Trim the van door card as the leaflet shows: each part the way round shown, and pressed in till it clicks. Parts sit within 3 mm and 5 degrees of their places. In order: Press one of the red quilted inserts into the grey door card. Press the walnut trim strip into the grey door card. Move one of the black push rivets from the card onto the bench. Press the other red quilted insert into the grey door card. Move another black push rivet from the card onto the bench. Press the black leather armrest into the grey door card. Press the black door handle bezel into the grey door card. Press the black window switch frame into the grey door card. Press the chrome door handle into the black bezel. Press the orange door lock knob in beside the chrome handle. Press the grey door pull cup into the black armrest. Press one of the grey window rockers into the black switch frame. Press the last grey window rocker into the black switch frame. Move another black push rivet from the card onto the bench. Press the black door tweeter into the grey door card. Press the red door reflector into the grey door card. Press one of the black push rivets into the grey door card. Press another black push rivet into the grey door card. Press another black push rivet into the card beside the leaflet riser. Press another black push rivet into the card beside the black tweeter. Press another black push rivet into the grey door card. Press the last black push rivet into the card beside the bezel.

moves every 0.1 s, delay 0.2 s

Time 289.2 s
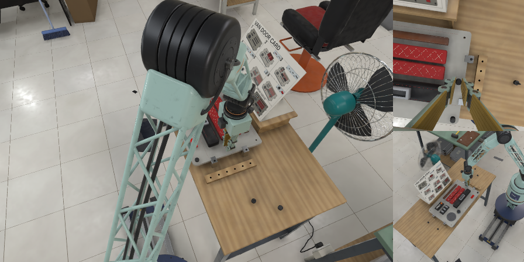C556 R543740388500600500538500407018e506564324

R500505500
R500505500
R500505500
R500505501
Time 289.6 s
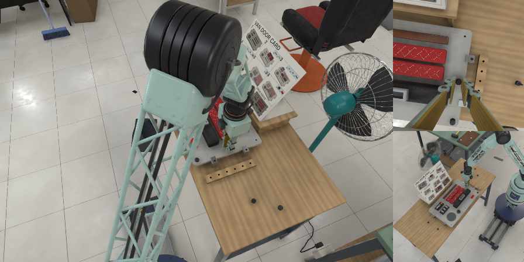C556 R543742388500600500538500407018e507565325

R500505501
R500505500
R499504500
R499503500
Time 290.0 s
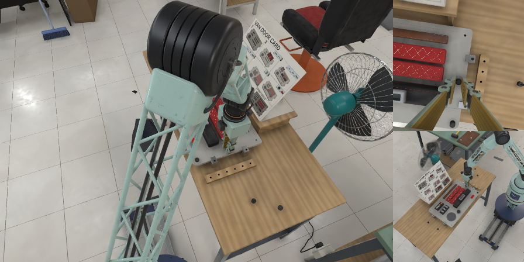C556 R543744388500600499538499407018e508566326

hold
hold
R500500500
R500500500500500500500
